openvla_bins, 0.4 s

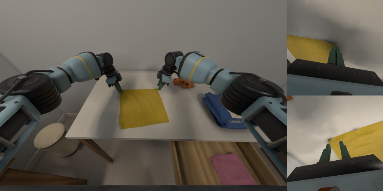R 105 -60 640, -23 59 77, -3 79 -61, 29. L -154 -30 630, 26 75 61, 1 -64 77, 2. Base. Head 0 46. Camera 1292, 0 -70 -72

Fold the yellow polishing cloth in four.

124 131 142 118 132 166 66 128 128 128 128 128 128 0 128 128 128 128 128
